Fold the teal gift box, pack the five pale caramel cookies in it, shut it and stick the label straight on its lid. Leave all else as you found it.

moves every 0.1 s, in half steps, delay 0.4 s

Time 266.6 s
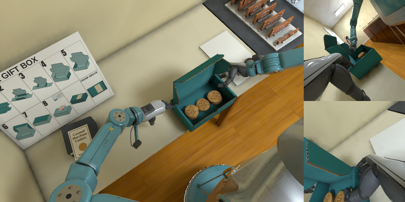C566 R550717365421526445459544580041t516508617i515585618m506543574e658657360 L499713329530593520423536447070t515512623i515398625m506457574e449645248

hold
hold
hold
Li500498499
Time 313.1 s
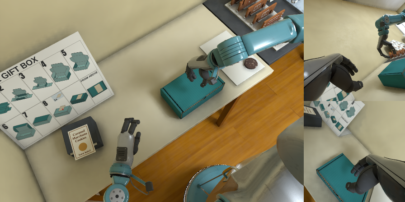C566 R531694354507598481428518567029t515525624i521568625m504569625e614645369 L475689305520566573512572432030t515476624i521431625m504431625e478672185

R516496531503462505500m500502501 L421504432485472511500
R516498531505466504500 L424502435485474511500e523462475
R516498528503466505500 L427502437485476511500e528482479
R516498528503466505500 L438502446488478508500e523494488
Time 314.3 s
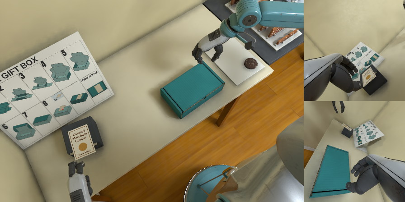C566 R541691375505600495400504493030t515524624i521569626m504569625e633646370 L437690272478582553532558425030t515476624i521431625m504431625e490651167

R510498519502476504500
R505498512502486501500
hold
hold
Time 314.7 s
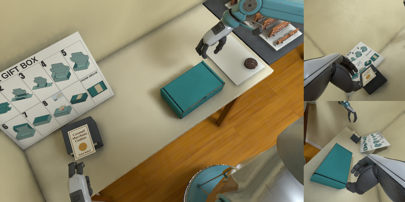C566 R545690382501600499406501466030t515524624i521569626m504569625e633647370 L437690271478582553532558425030t515476624i521431625m504431625e490651167

hold
hold
hold
B494496500
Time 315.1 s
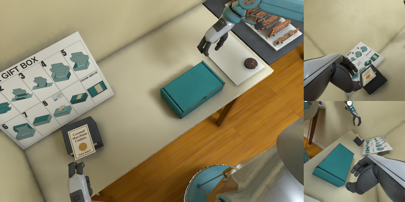C566 R546690384500600500409500458030t515524624i521569626m504569625e631648370 L437690271478582553532558425030t515476624i521431625m504431625e490651167

B482489500
B471482500
R508498496500500503500 B468479500
R503500500 B475483500
B488492500
hold
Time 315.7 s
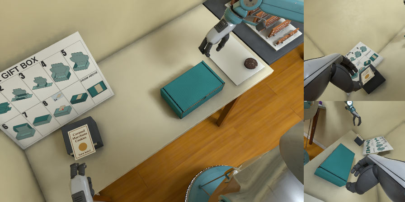C566 R549690382501600500409501458030t515524624i521569626m504569625e635648368 L439690270478582553532558425030t515476624i521431625m504431625e494651165

hold
hold
hold
hold
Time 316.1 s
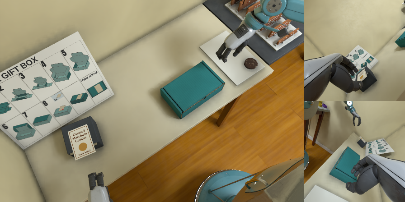C566 R562690376499600500409499458030t515524624i521569626m504569625e647648362 L453689264477581553532558425030t515476624i521431625m504431625e506651160

hold
L481512510509500505500
L463526519519500508500
L452534527525500510500
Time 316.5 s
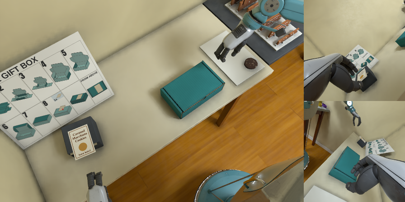C566 R561690377500600500409500458030t515524624i521569626m504569625e646648362 L451690264478582553532558425030t515476624i521431625m504431625e505651160

L449538533527500512500
L453542539525500513500
L456546541524500512500
L467546540522500511500e511578600
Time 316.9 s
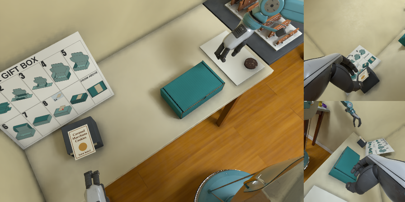C566 R561690377500600500409500458030t515524624i521569626m504569625e646648362 L447692266475577559531564429030t515476624i521431625m504431625e507664163

L478544539518500510500
L482534537511498506500
L485522537
L486510533500500500500
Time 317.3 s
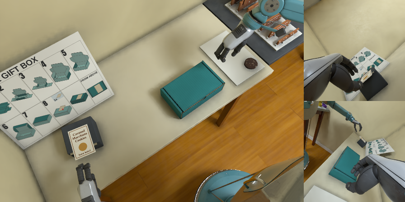C566 R561690377500600500409500458030t515524624i521569626m504569625e646648362 L437701275470562572524579443030t515476624i521431625m504431625e512693184

L487504528500500500500
L487502525
L490500525
L493498518
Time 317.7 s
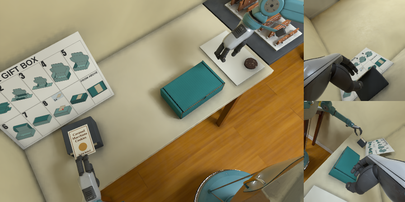C566 R560690377500600500409500458030t515524624i521569626m504569625e646648362 L432708284467553578521585451030t515476624i521431625m504431625e513702200

hold
hold
hold
hold
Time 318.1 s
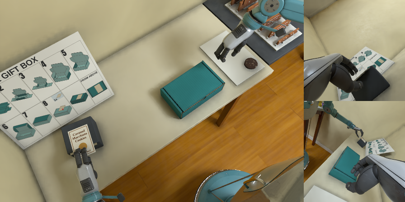C566 R560690377500600500409500458030t515524624i521569626m504569625e646648362 L430709290467553578521585451030t515476624i521431625m504431625e509702205

Lt500495500i500504500m500504500
Lt500494500i500505500m500505500
Lt500494500i500505500m500505500
Lt500495500i500505500m500505500
Lt500496500i500505500m500505500
Lt500495500i500505500m500505500
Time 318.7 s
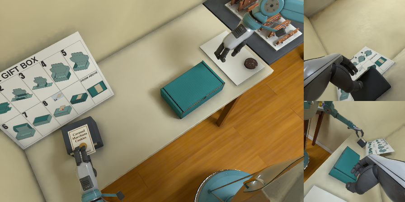C566 R560690377500600500409500458030t515524624i521569626m504569625e646648362 L429708291467553578521585451028t515475625i521432625m504432625e509702205

Lt500495500i500506500m500505500
Lt500495500i500506500m500505500
Lt500495500i500506500m500505500
Lt500495500i500506500m500505500
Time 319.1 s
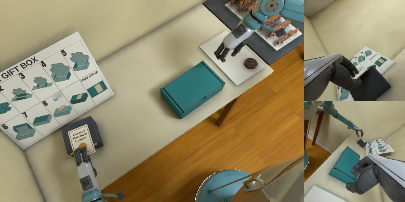C566 R560690377500600500409500458030t515524624i521569626m504569625e646648362 L429708290467553578521585451014t515468625i521438626m504438625e509702205

Lt500498500i500502500m500503500
L500498500t500496498i500504498m500501499
L500492500t501491496i499506497m500502498
L500474500i500504498
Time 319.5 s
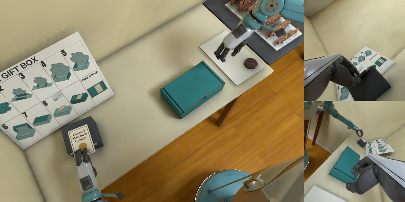C566 R560690377500600500409500458030t515524624i521569626m504569625e646648362 L429708290467553578521585451004t515463625i521444626m504444625e509702205

L501454496i500503498
L503436490i500503498e480472455
L507426488t501494498i500501498e476464447
L515420491e475458443
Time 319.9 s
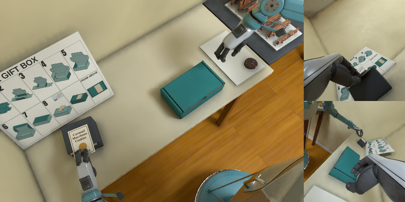C566 R560690377500600500409500458030t515524624i521569626m504569625e646648362 L429707291467553578521585451000t515461624i521448626m504447625e509702205

L529426503e477452443
L554452526500496500500e478448445
L574476545502494501500e464430447
L584490556e433404458
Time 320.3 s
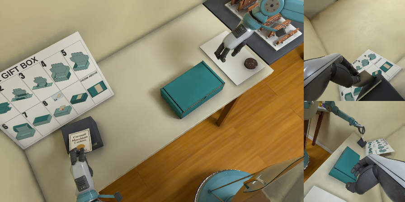C566 R560690377500600500409500458030t515524624i521569626m504569625e646648362 L430695289467553578521585451000t515460624i521449626m504447625e505697196

L580498553500496500500e423406486
L567500545e443442510
L545502530500496500500e466476519
L523500516
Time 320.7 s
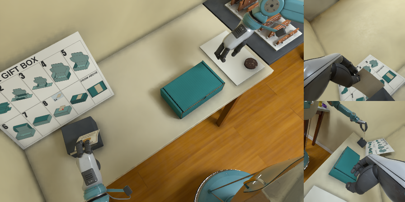C566 R561690377500600500409500458030t515524624i521569626m504569625e646648362 L441684294465553577522585452000t515459623i521447625m504446625e498683183

L506500505
Li499505499m501502499
hold
hold
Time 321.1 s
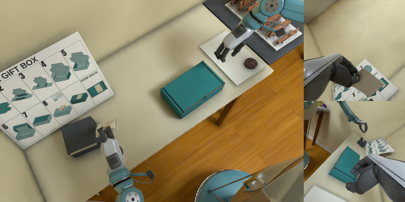C566 R560690377500600500409500458030t515524624i521569626m504569625e646648362 L455684303463553576523585452000t515459623i521447625m504446625e485670183

hold
L498500499
hold
hold
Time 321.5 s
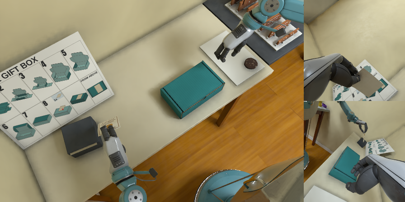C566 R560690377500600500409500458030t515524624i521569626m504569625e646648362 L456684304463553576523585452000t515459623i521448625m504447624e485670184

L526498516500498500500
L553500536500496500500
L571500548500496500500
L581502556500494500500e507566560
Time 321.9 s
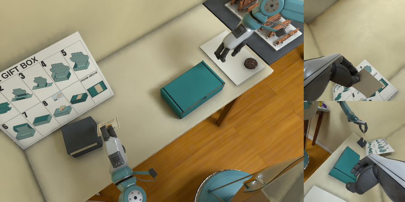C566 R560690377500600500409500458030t515524624i521569626m504569625e646648362 L456684304463553576523585452000t515459623i521448625m505447624e485670184

L585502560500494500500e524584572
L587502561500496500500e535584578
L588500560500496500500
L587500558500496500500t501496499i500504498m500503498
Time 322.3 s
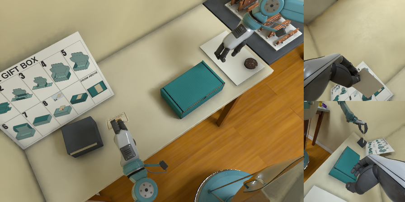C566 R560690377500600500409500458030t515524624i521569626m504569625e646648362 L466684310461553575524585453000t515459623i521448625m505447624e482672190

L587500558500496500500
L585502560500494500500
L587502561500494500500
L587502561500496500500
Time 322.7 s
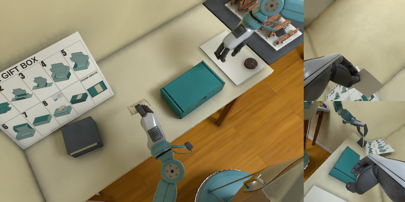C566 R560690377500600500409500458030t515524624i521569626m504569625e646648362 L484684323457553573527585454000t515459623i521448625m505447624e489691207

L587500558500496500500
L585500557501496498500
L585502557500496497500
L581506556498496499500
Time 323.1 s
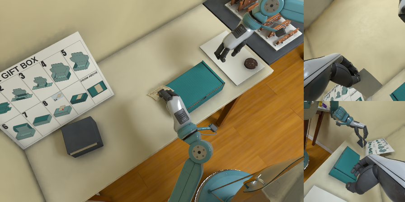C566 R560690377500600500409500458030t515524624i521569626m504569625e646648362 L503684336454553571529585455000t516460624i521448625m505447624e503703227

L559518541500496500500
L535534524
L519540505
L512538495
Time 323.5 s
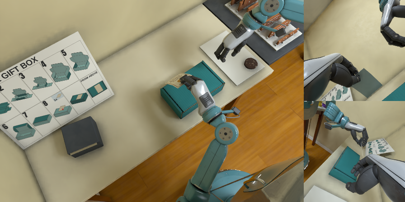C566 R560690377500600500409500458030t515524624i521569626m504569625e646648362 L520685347452553570530585457000t516460624i521448625m505447624e520707244

L511536486
L512532482
L510532482497500497500
L510532485494500498500
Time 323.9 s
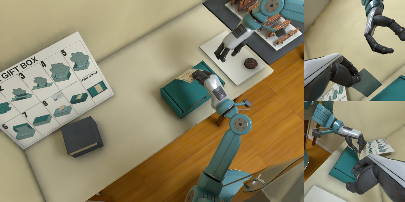C566 R560690377500600500409500458030t515524624i521569626m504569625e646648362 L531690355450553569531585457000t516460624i521448625m505447624e528707249

L507528488493500496500
L505526491492500494500
L505524494492500494500
L505522494492500494500
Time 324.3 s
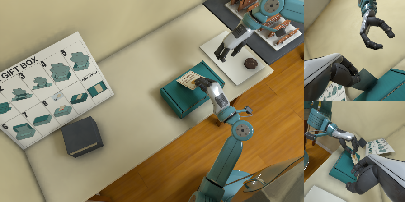C566 R560690377500600500409500458030t515524624i521569626m504569625e646648362 L534698351451554568532584457000t516460624i521448625m505447624e529708245

L503512497
L501504498498500499500
hold
hold
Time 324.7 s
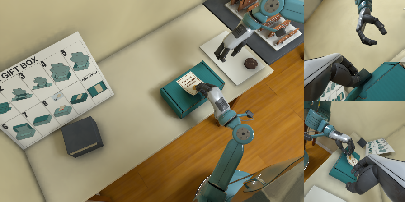C566 R560690377500600500409500458030t515524624i521569626m504569625e646648362 L535704349453559565535581452000t516460624i521448625m505447624e531709243

R474504494500496500500 L499498502
R445508485500492500500 L497500503500502500500
R420512481500488500500 L497500503
R410514477500486500500 L497500503500502500500
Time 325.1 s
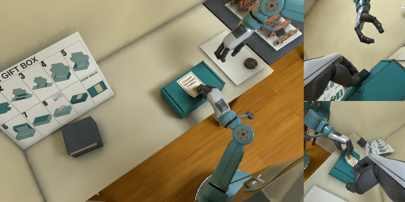C566 R560690377500600500409500458030t515524624i521569626m504569625e646648362 L536706348454561564536579450000t516460624i521448625m505447624e531709242

R405514476500486500500
R405516476503486500500
R413524477503486500500
R426534480502490501500
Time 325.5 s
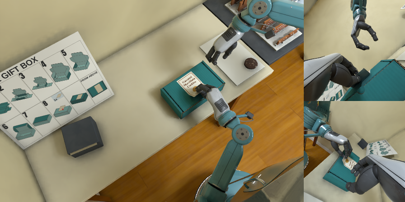C566 R550692374500600499412500453030t515524624i521569626m504569625e635649362 L535706349454561564536579450000t516460624i521448625m505447624e531709242

R452546486502494501500
R475552490
R489544494
R496530499
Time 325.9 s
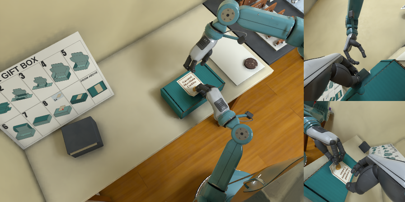C566 R530696369501600500417500444030t515524624i521569626m504569625e612649356 L535706349455561565536579450000t516460624i521448625m505447624e531709242

R500522500
R500518500
R500512500
Ri500501500e502496501
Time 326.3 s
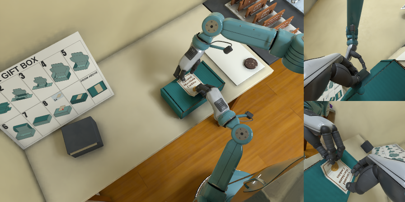C566 R523706367500600500419500442030t515524624i521569626m504569625e603653351 L535706349455561565536579450000t516460624i521448625m505447624e531709242

Li500503499m500501500
hold
hold
Rt500501501i500502501 L501498498
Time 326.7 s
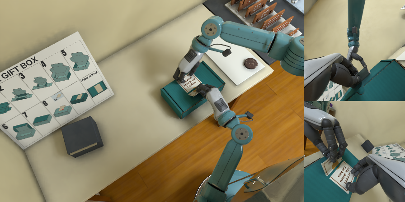C566 R523708366499600500419500442030t515524624i521568625m504569625e602654350 L535706349455561565536579450000t516460624i521448625m505448624e531709242

L503498497500498500500
L503498497
L503498497500498500500t501494498
Ri500502500
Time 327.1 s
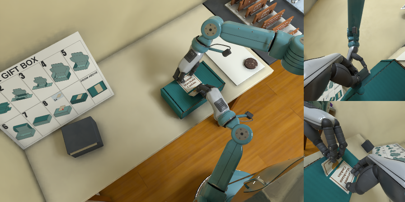C566 R522708366500600500419500442030t515524624i521568625m504569625e602653350 L535706349455561565536579450000t516460624i521448625m504447624e531709242

hold
hold
Rt499499500 Lt500497499i500501499
Lt500501500i500501500m500501500
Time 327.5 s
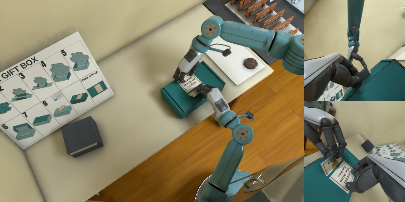C566 R523708366500600500419500442029t515525625i521569626m504569625e602653350 L536706349454561564536579450000t516460624i521448625m505447624e531709242

L501498498i500499500m500499500
Lt500502500i500498500m500498500
Lt500502500i500497500m500496500
Lt500502500i500496500m500496500
Lt500506499i500492500m500494500
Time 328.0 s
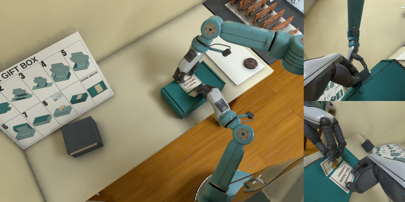C566 R523708366500600501419500442030t516525625i521569625m504569625e602653350 L536706348454561564536579450000t516461624i521448625m505447624e531709242

Lt499506500m500494501
Rt498499500 Lt499505499
Ri499502501 Lt499503500
Lt499502500
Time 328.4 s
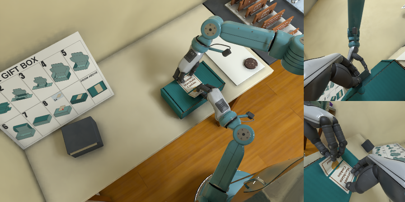C566 R523708366500600501419500442030t516525625i521569625m504569625e602653350 L536705348454561564536579450006t516465625i521444625m504443624e531709242

L500498500t498501500
L506498492
L515498479
Ri500503500 L509496464498500499500t499499500
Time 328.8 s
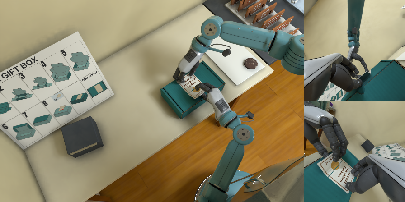C566 R523708366500600500419500442030t515524624i521569625m504569625e602653350 L536706348454561564536579450018t516471624i521438625m504438625e531709242

L488492451
L460490444497500497500t500498500
Rt501500500i500501500 L439492442e448498444
L425490446494502498500t500498500e432492444
